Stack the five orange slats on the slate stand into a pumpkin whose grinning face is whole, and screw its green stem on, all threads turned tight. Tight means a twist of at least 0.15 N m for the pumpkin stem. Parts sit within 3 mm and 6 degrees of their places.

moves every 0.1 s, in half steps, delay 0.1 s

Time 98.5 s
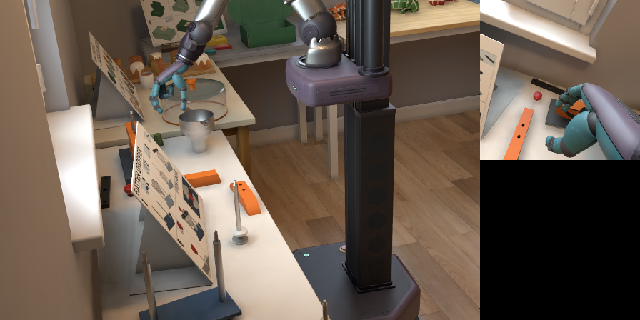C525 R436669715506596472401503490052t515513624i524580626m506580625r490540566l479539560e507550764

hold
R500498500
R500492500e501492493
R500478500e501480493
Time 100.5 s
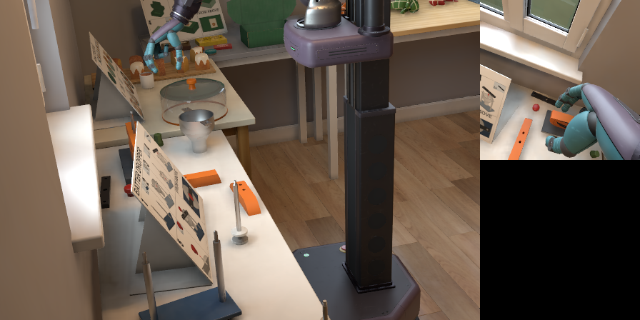C525 R436636715507596472401503489052t515513624i524580626m506580625r490540566l479539560e508517763

hold
hold
hold
hold
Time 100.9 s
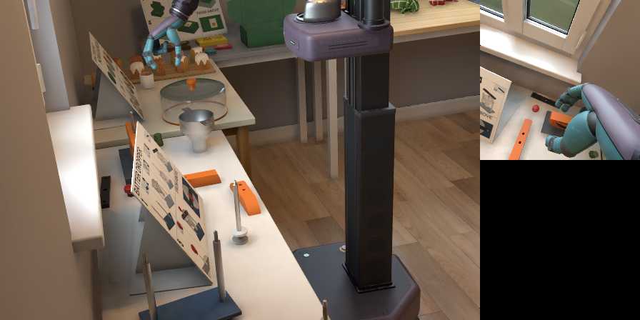C525 R436635715507596471401503489052t515513624i524580626m506580625r490540566l479539560e507517764

hold
R503500501
R503508501e500508496
R503522501e500522496
R503538501e501538497
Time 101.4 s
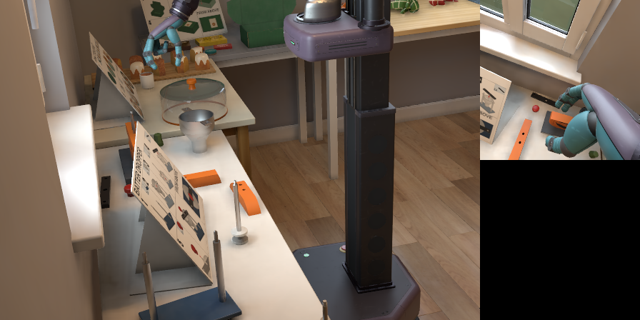C525 R436635715506596471401503489052t515513624i524580626m506580625r490540566l479539560e507517764

R503550501e497552504
R503562501e490562511
R503560501e491560509
R503554501e495554504
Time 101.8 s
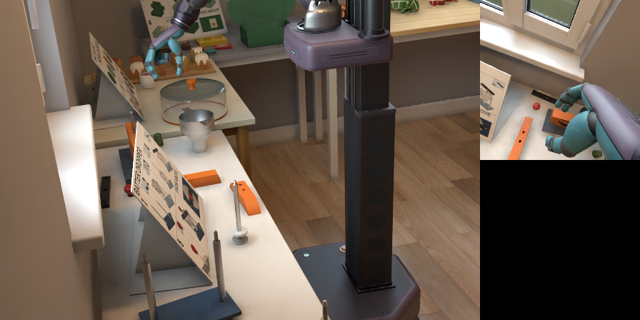C525 R436644715506596471401503489052t515513624i524580626m506580625r490540566l479539560e507525764

R503548501e500550500
R503548501e502550499
R503550501e499552498
R502548499e501550497
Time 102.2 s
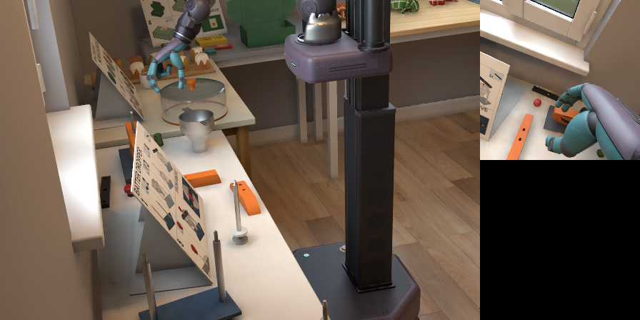C525 R436655715506596471401503489052t515513624i524580626m506580625r490540566l479539560e506537765

R502548499e499550498
R503548501e500550500
R501548502e502550499
R501540502e508544489
